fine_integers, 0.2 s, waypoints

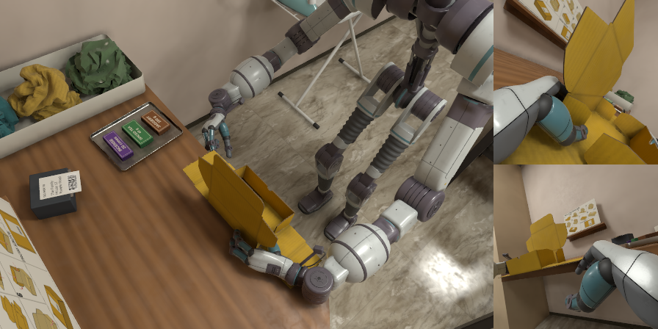R 581 -271 735, 30 86 -41, 82 -2 57, 34, tips 21 20 153, 21 96 155, 9 54 93. L 737 54 798, -26 -88 -39, -89 37 -25, 45, tips 29 -28 152, 30 -94 154, 6 -94 154. Base. Camera 1148 366 1895, -43 -38 -82, -76 64 10
58116,-27073,73545,-13906,-19651,-15021,3448,2143,2002,15332,2130,9587,15453,895,5394,9331,73662,5396,79782,10237,-18519,9909,4527,2873,-2829,15212,3015,-9416,15413,609,-9375,15356,0,0,0

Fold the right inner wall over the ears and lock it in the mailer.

59114,-27022,76532,-13970,-19703,-14942,3458,2140,1998,15332,2126,9596,15452,896,5394,9341,73531,5408,79274,10209,-18631,9993,4045,2173,-2929,15212,3002,-8853,15364,600,-9187,15387,-17,1,0
